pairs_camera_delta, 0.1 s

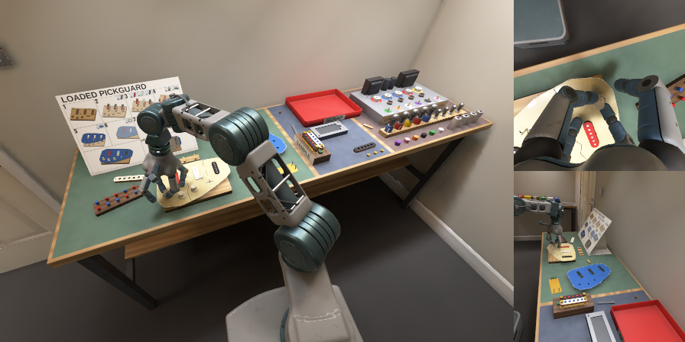R -306 68 748, -14 79 59, -77 -46 44, 11, tips 0 -16 156, 47 0 158, 0 14 156, -61 0 158. Base. Head -13 47. Camera 646, 0 -69 -73

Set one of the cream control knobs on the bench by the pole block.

position x=-2 y=+4 z=+0 rotation rx=-1.0 ry=-0.3 rz=+0.0 grip=-11 thumb thumb_x=+0 thumb_y=+24 thumb_z=-14 index index_x=+0 index_y=+0 index_z=+0 middle middle_x=+0 middle_y=-36 middle_z=-28 ring ring_x=-1 ring_y=+0 ring_z=+0 | base forward=+0 left=+0 turn_left=+0.0
